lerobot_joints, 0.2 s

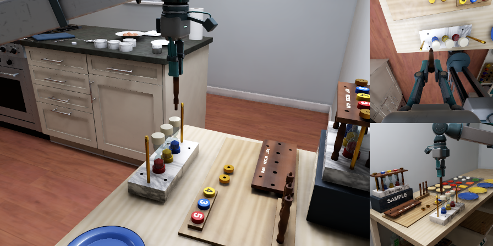R joints -41 105 144 144 0 -105 42, 592 478 270, 1 0 -100, -1 -100 0, 12. Torso joints 692. Base. Camera 936 -220 488, -37 82 -43, 91 42 1
{"j1.pos": -41.5, "j2.pos": 105.1, "j3.pos": 144.3, "j4.pos": 144.3, "j5.pos": -0.3, "j6.pos": -104.9, "j7.pos": 41.9, "grip.pos": 13, "t1.pos": 692.5, "forward.pos": 0.0, "left.pos": 0.0, "turn_left.pos": 0.0}

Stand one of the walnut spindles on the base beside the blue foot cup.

{"j1.pos": -43.5, "j2.pos": 101.2, "j3.pos": 131.1, "j4.pos": 131.1, "j5.pos": 0.1, "j6.pos": -100.9, "j7.pos": 49.3, "grip.pos": 0, "t1.pos": 692.4, "forward.pos": 0.0, "left.pos": 0.0, "turn_left.pos": 0.0}
